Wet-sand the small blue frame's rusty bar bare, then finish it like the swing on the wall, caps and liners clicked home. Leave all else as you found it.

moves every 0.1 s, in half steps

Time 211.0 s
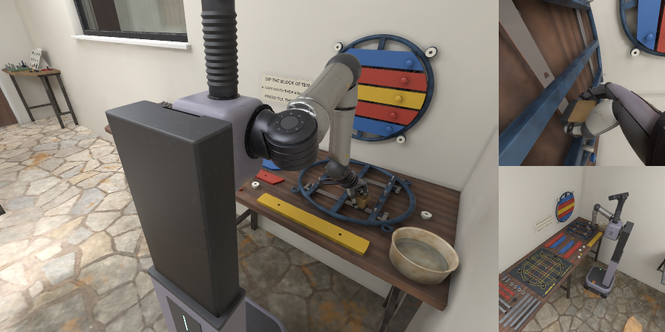C531 R597641424533591473570495571040t511510605i520563606m505563606r492537548e558528419

R496528493t502516498i499493499m500493498r499500499
R561528439t502514499i500494499m500493499
R581524425t502518498i499492499m500492498r499499500
R535516462t502526495i499489498m500489497
R481502508t503539488i498483495m499483494r500500502
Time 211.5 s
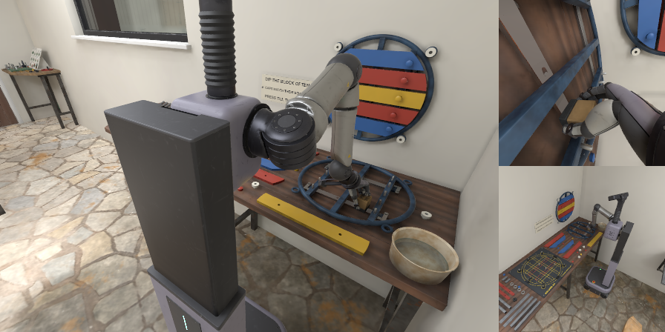C531 R600641421533590473569496572041t513509605i520563606m506563606r492536547e561529416

R462476524t505548481i497477493m499478491
R472448522t505546482i497478493m499479491r499500500
R506418509498502502500t504543485i498479494m499480492
R541410500500504502500t503537489i499482496m499483494
R582430494500506502500t502529493i499486497m499487496r500501499
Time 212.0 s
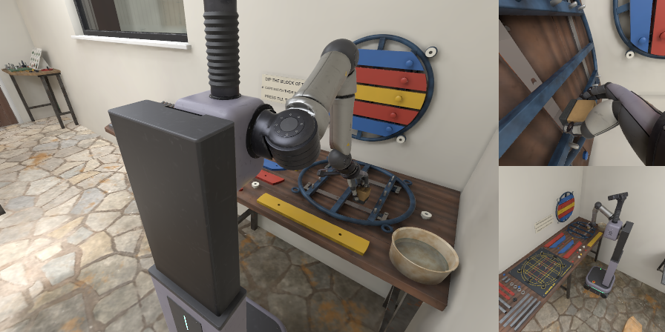C531 R599632424530591472570499571040t513511605i520563606m505563606r491536547e555519415

R621458494500510502500t501524495i499489498m500490497
R652480496501512504500t501519497i499491498m500492498
R668492495501514504500t500516498i499493499m500493498
R676496494501516504500t500514498i499494499m499494498
R680498491500516502500t500517498i499492499m499492498r500499501
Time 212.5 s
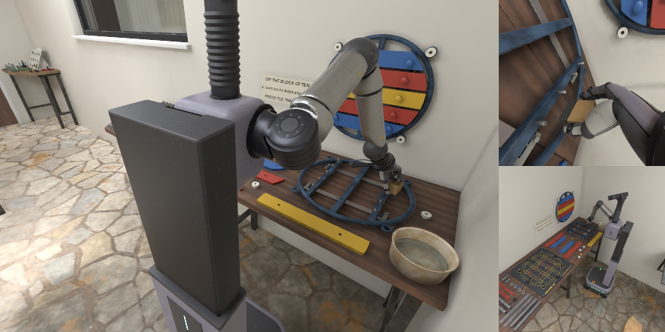C531 R627627423525592470576501565041t513510605i520563606m506564606r491537547e565520409

R680498493500514502500t501525496i499489498m499489497
R676500494502514502500t502536490i498483496m499483495
R664506494502514502500t504545483i497477493m499478491
R640518495502512500500t504543485i498478494m500479492
R598540499500508500500t503540486i498479494m500480492
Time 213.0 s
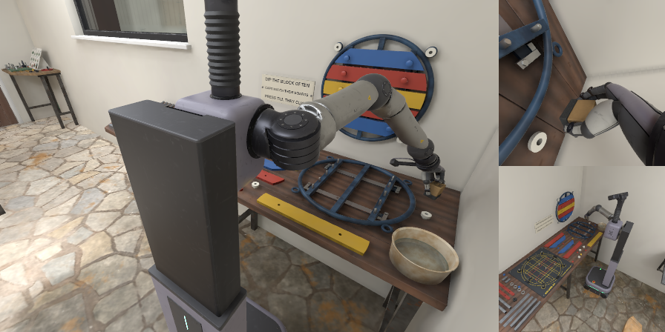C531 R661628421520593468582502557040t512511605i520563606m505564606r491536548e576541406

R557552501t503536489i498482495m500482494r500500499
R525544501t502529493i498486497m499486496
Rt502523496i499489498m499489497
Rt501519497i499491499m499491498
Rt501516498i499493499m499493498
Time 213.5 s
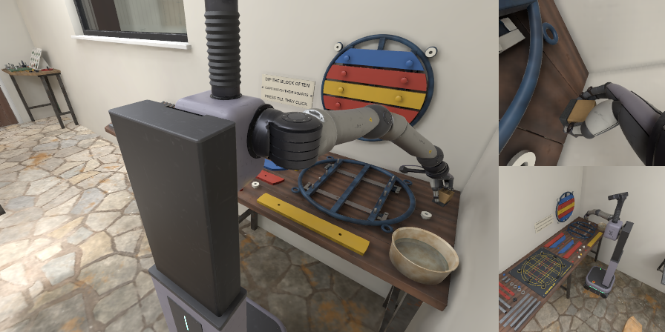C531 R669635421519593467583502556041t512510605i521563606m506564606r491536547e579557403

Rt501514498i499494499
Rt501516498i499492499m500492498r500500501
R498502500t502524496i499488498m500488497
R498518498501496496500t503534491i498483496m499483495
R500530498t504541486i498480494m499480492
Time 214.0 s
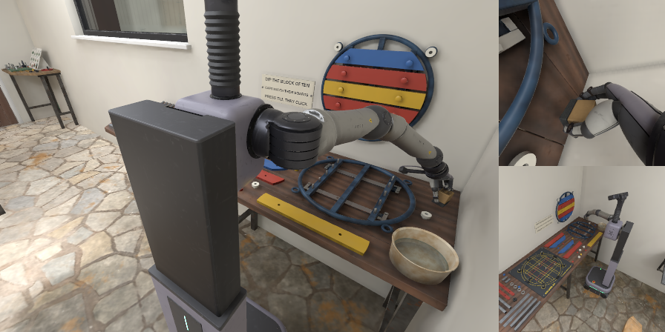C531 R669636422520593468583502556040t512511605i520563606m505564606r491536548e579558403

R498538498501496496500t504539488m499481493
R498532498t502526494i499487497m500487496
R498526498t500506500i499497500m500497500
R498516498t500499500i500501500m500501500
Rt500498500i500503500m500503500
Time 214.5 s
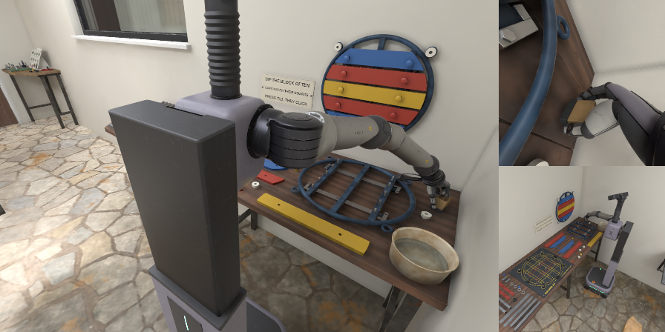C531 R669642421522592469582500557043t512509605i520564606m505564606r491536548e579564401

Rt500497500i500504500m500504500
Rt500496500i500507500m500506500r500500501
Rt500494499i499509499m500508499r500500503
Rt500498499i499506499r500500505
R498498498r500500505
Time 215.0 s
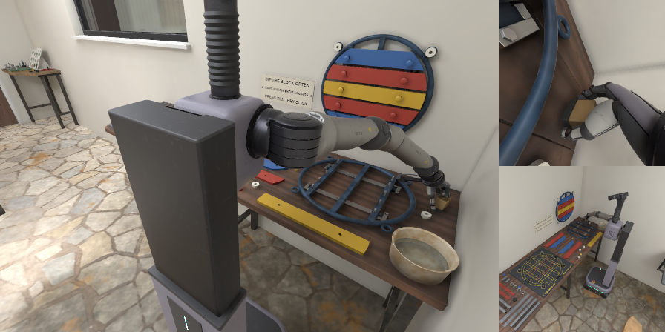C531 R669642421522592469582500557056t512504605i520573605m506572606r492536549e579564401

R498492498m500501500r500498507
R498478500r500498506
R498456500t500501500
R496434501m500499500r500500499
R496420501
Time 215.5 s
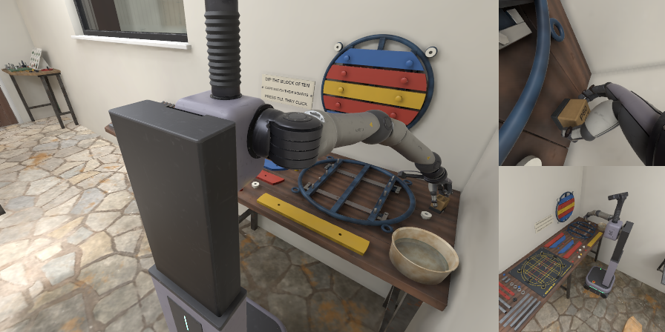C531 R669637421522592469582500557057t512505604i520574605m506574605r492534557e579559402

R496418499
R498426498
R498440498
R498460498
hold
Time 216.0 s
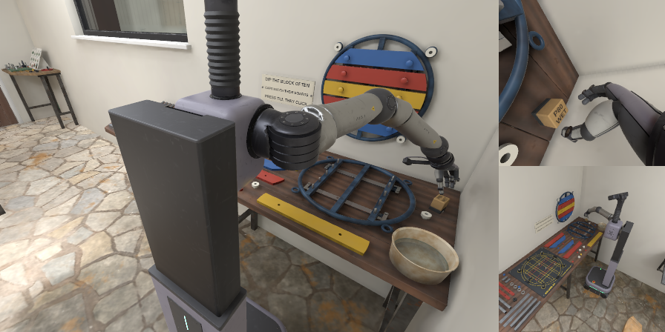C531 R669624421522592469582500557056t512505604i520574605m506574605r492534555e579546403

hold
hold
hold
R496498501
hold
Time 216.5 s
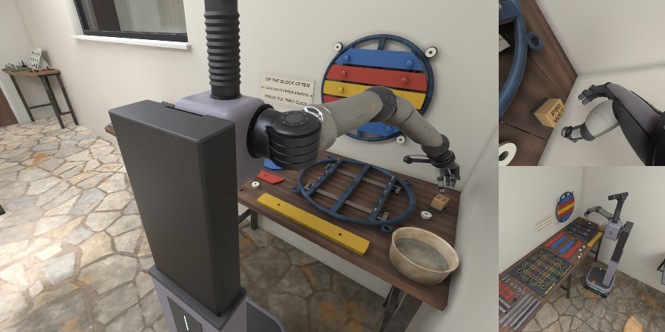C531 R669623421522592469582500557056t512505604i520574605m506574605r492534555e578545403

B498505499
B494516495
B489531491
B485543488
B482552486
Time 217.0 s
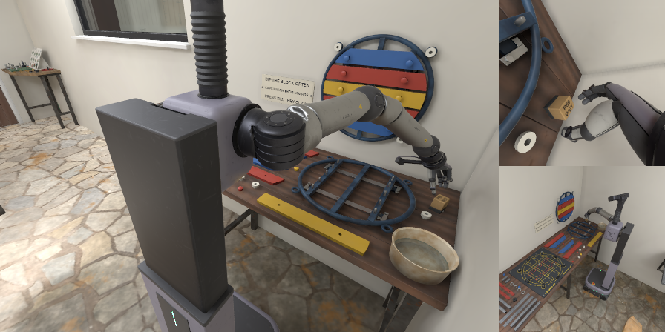C531 R659624420521592468583500556056t512505604i520574605m506574605r492534555e567545405

B480557485
B480557484
B482551485
B485542488
B489530492
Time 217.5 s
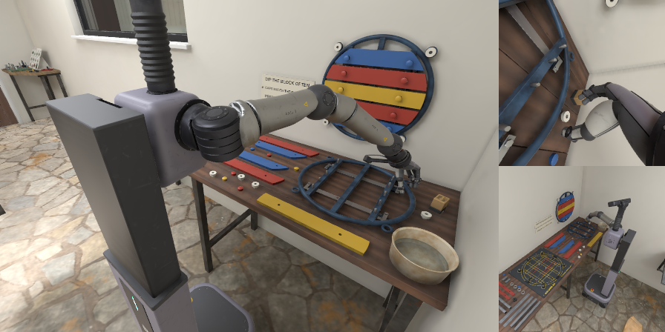C531 R632623419520592467586500551056t512505604i520574605m506574605r492534555e541546408

B494516496
hold
hold
hold
hold
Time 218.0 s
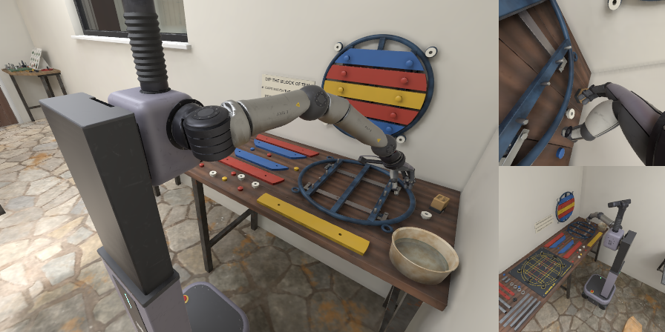C531 R630624419519592467586500550056t512505604i520574605m506574605r492534555e538546408

hold
hold
Rt500498501i500502501m500501500r500500501
Rt500493501i499508501m499506500r500499513
Rt501488500i499512500m499511500r499511535
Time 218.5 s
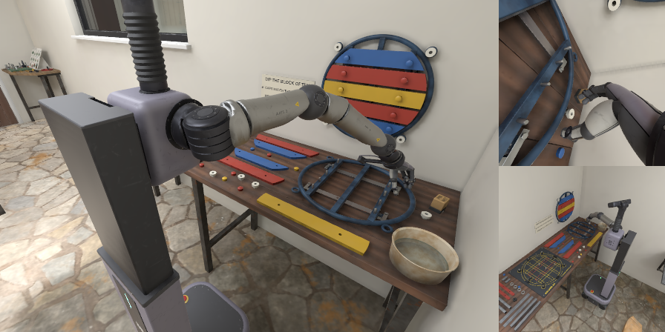C531 R629624419519592467586500550062t512502605i519578606m505575605r492533559e538545408

Rt501488498i498511498m498514500r498536544
Rt501492498i499507498r498556531
Rr499540513
Rr500521500
Rm500501500r500509498
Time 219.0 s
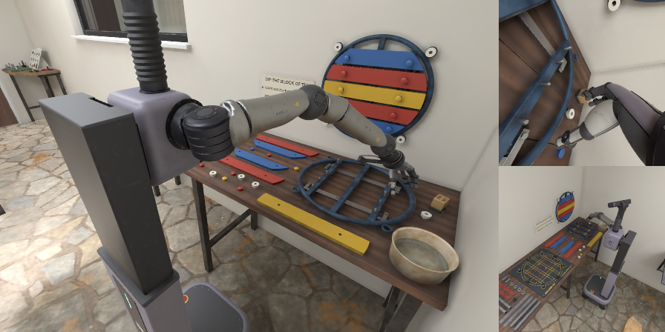C531 R629624419519592467586500550081t513490603i518586605m503589605r489584603e538545408

hold
hold
hold
Rr500501500
hold
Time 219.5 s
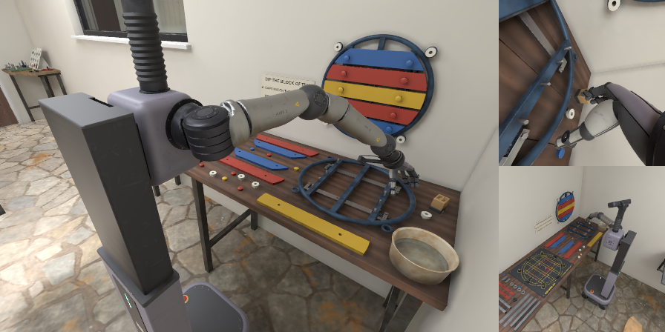C531 R629624419519592467586500550081t513490603i518587605m503589606r489590602e538545408

hold
hold
hold
hold
hold
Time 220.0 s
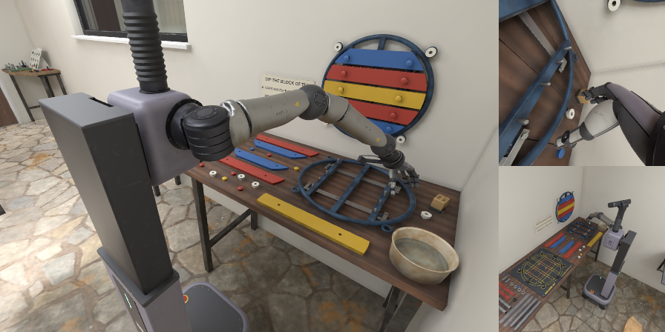C531 R629624419519592467586500550081t513490603i518587605m503589606r489590602e538545408

hold
hold
hold
hold
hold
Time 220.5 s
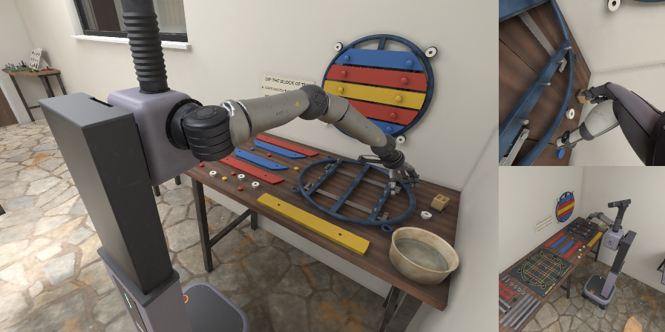C531 R629624419519592467586500550081t513490603i518587605m503589606r489590602e538545408

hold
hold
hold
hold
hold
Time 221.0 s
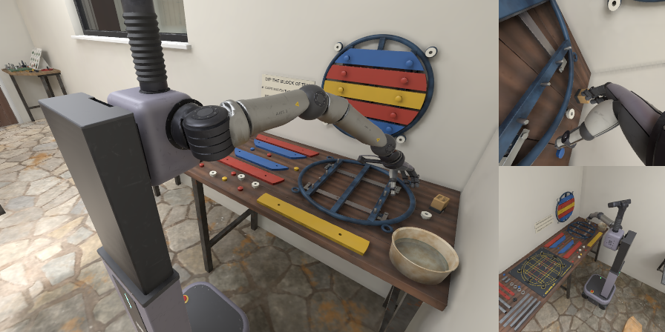C531 R629624419519592467586500550081t513490603i518588605m503589606r489590602e538545408

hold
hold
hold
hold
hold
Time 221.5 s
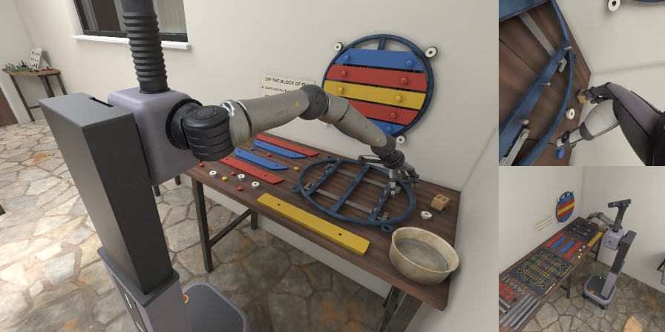C531 R629624419519592467586500550081t513490603i518588605m503589606r489590602e538545408

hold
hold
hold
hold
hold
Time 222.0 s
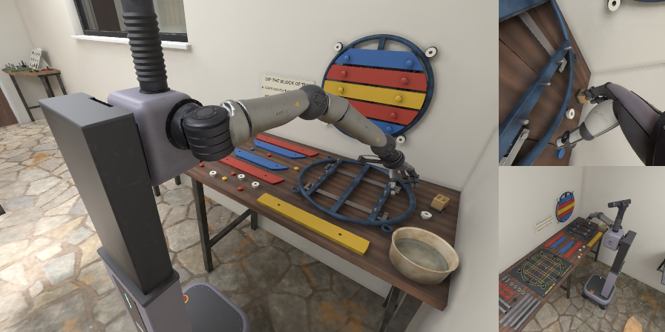C531 R629624419519592467586500550081t513490603i518588605m503589606r489590602e538545408

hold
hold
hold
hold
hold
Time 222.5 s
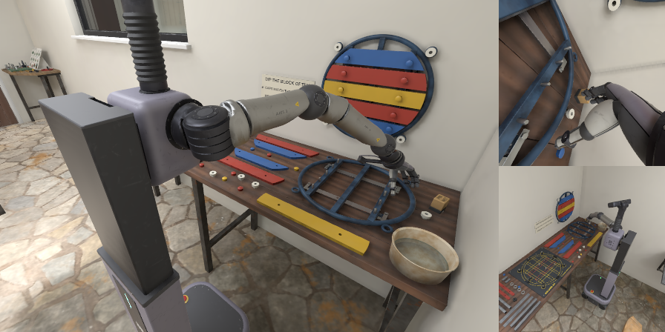C531 R629624419519592467586500550081t513490603i518588605m503589606r489590602e538545408

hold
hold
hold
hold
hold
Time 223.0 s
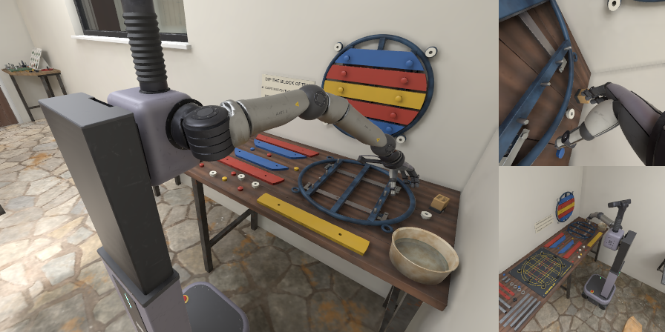C531 R629624419519592467586500550081t513490603i518588605m503589606r489590602e538545408

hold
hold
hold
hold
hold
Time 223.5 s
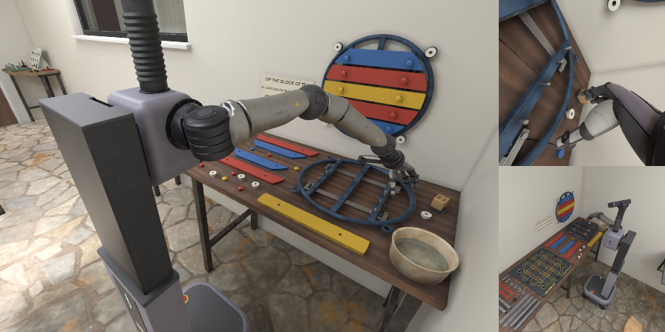C531 R629624419519592467586500550081t513490603i518588605m503589606r489590602e538545408

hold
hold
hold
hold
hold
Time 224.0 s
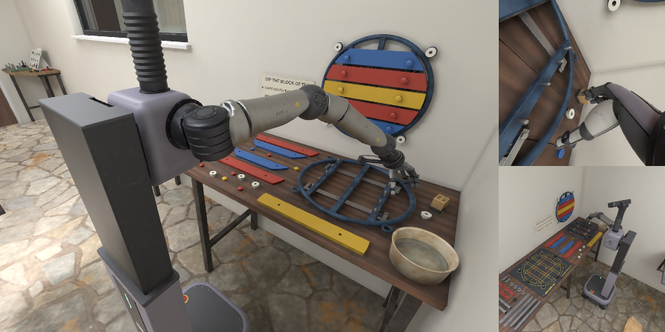C531 R629624419519592467586500550081t513490603i518588605m503589606r489590602e538545408

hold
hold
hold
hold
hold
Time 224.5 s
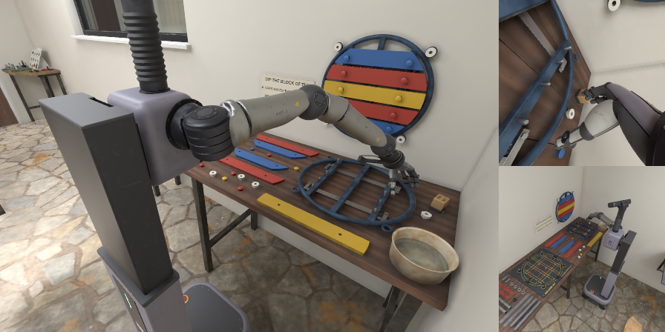C531 R629624419519592467586500550081t513490603i518588605m503589606r489590602e538545408

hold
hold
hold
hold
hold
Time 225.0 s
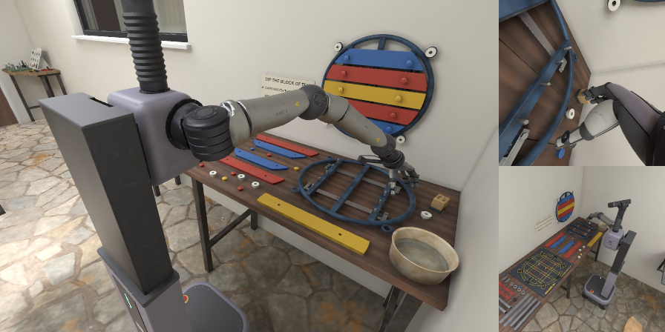C531 R629624419519592467586500550081t513490603i518588605m503589606r489590602e538545408

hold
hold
R470502494502496502500t499509502i500495501m500495500r500494500
R438506486507494505500i500495501
R393512476512488510500t500507501i500496500r500495500
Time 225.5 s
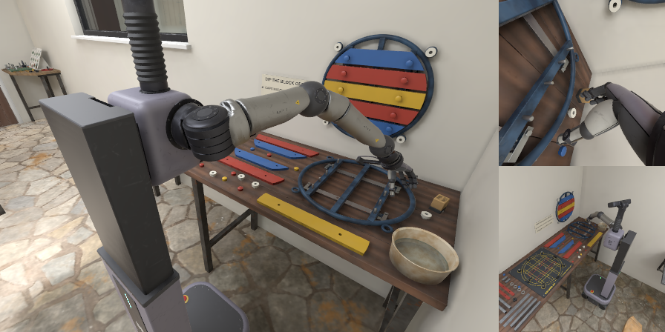C531 R626624418519593468586500551076t512496605i518582606m504586606r489586602e537541407

R358518473515484513500t500503500i500500499m500496500r500495500
R333522472517478515500i500502499m500496500
R320524477518476517500i500503499m500496500r500497500
R316524477520476517500i500504498m500497500
R316524475520476517500i500504498
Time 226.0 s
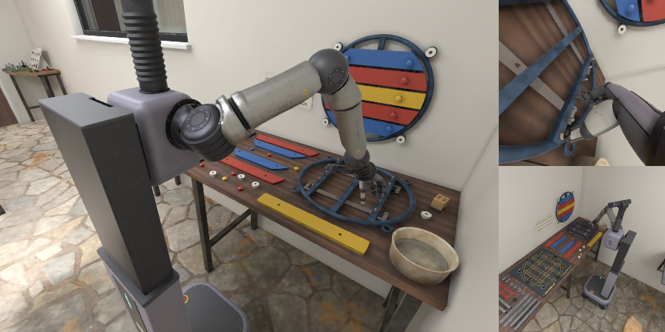C531 R596629412514597480579502562068t513499605i517579607m504580605r489581602e539522386

R317524473520478517500t500505501i500505499
R317524471520478518500t501519500i500497500m500496500
R321524472520478518500t500499500i500503499m500500499
R332524474520480517500i500502499m500501500
R364524480515482513500i500502498
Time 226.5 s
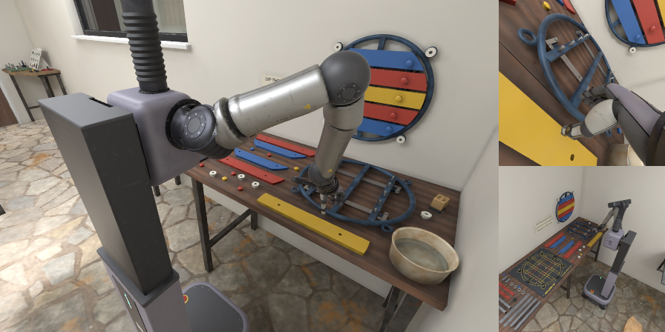C531 R561634407505600495568501573064t513503605i517581606m504579605r489581602e539522361

R402520487512486510500i500499499
R444514493507492507500t501513500i500496501m500496500
R471508498t500499500i500499500m499500500
Rm500501500
Ri500501499m500502500
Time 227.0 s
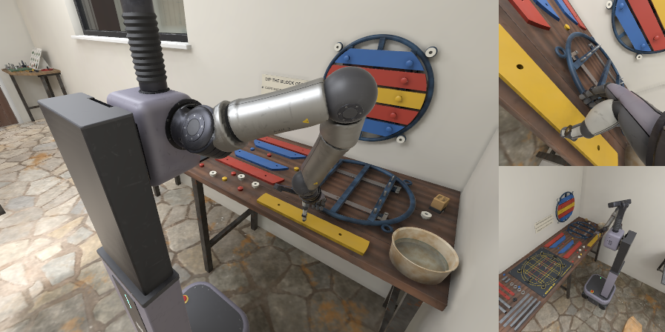C531 R548637405501600500564499577064t513502605i517578606m503579605r489581602e539526353

hold
hold
R496514503
R495526505
R495536505
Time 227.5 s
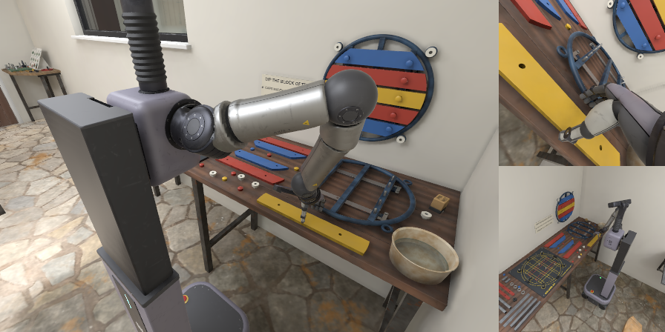C531 R548638405500600500564499577068t512499605i517579605m503580605r489581602e540528353

R497534505e511542494
R496528503e509534492
R498520502t500502500i500496500m500496500r500495500e505526495
R498512500t500509500i500495500m500495500e503516495
R498508500498500500500i500495500m500495500r500494500e501510496
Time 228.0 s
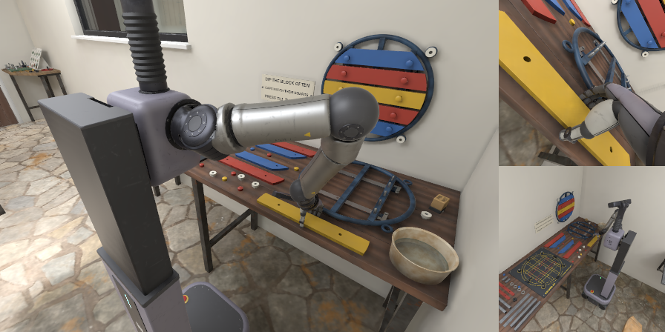C531 R548644406500600500564500577062t512502605i517576605m503577605r489577602e541535352

Rt500502500i500495500m500495500r500494500e501506496
Rt500502500i500495500m500495500
Ri500498500m500499500r500499500
Rt501511499i500497500r500499500
Rt501518498i500493500m500498499
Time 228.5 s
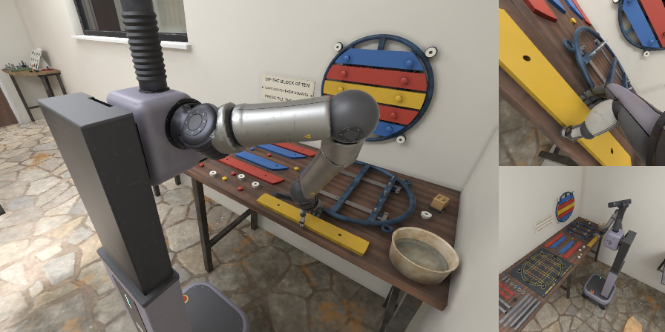C531 R548644406500600500564500577055t513505605i517573605m503573605r489573602e541535352

Ri500492500r500498500
R500494502t501518498i500489499m500493499
R498486502i500488499
R498462502t500517498
R501436504t500518498i500489500r500497500
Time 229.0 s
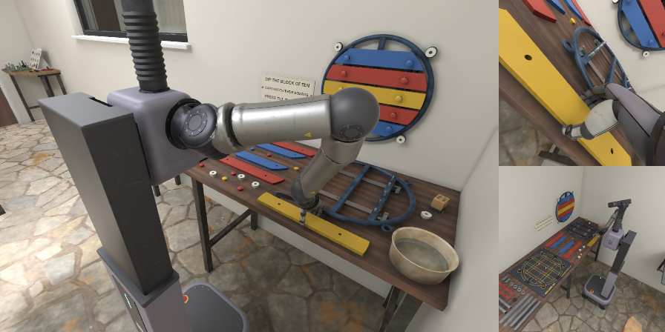C531 R548643406500600500564500577053t513507605i518572605m503573605r489573602e541533352

R515414513
R534408528
R563428551
R588454572
R610478590
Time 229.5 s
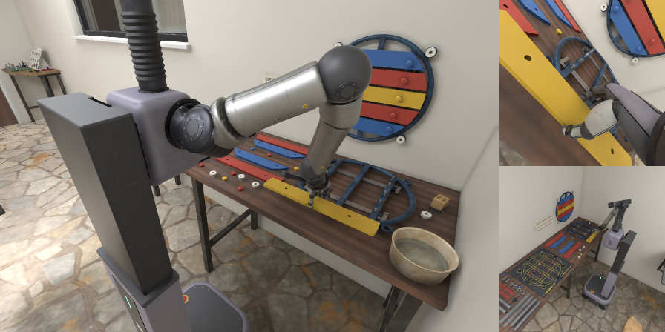C531 R556629412500600499564500577053t513507605i518572605m503573605r489573602e537519359

R620490603
R625496608
R626496610502500500500
R627496607
R627496605
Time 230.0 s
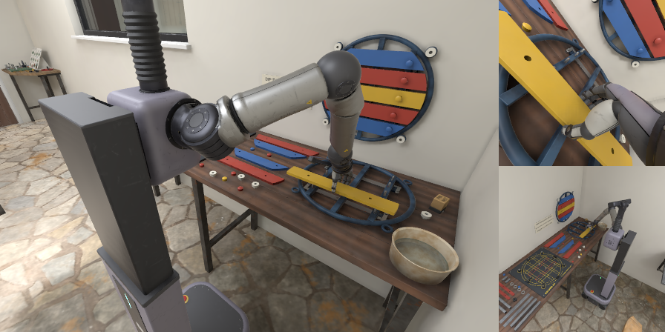C531 R581628432500600499564501577053t513507605i518572605m503573605r489573602e541524378

R620498601t499518498
R610498592
R583506571
R558514548
R531514524
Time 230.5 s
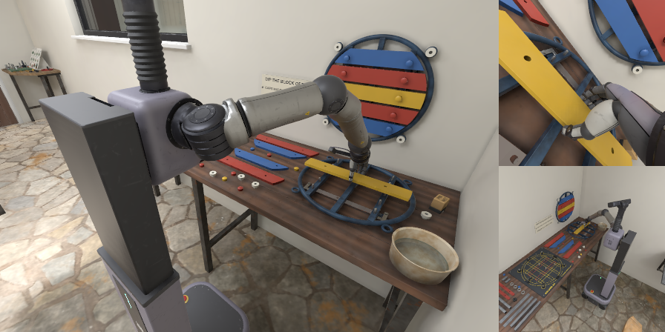C531 R601629449499600499564501577053t513507604i518572605m503573605r489573602e543538394

hold
hold
hold
hold
hold
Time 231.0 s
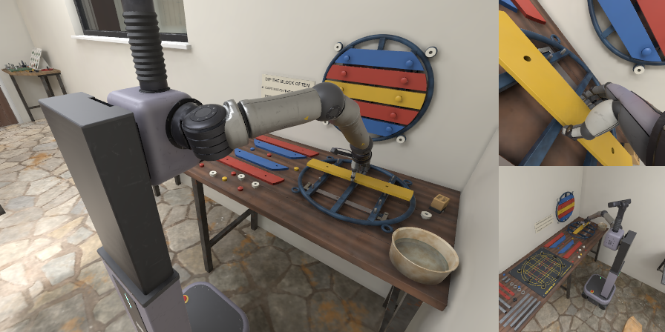C531 R603630450500600500564500577053t513507604i518572605m503573605r489573602e543541395

hold
hold
R498494498
hold
hold
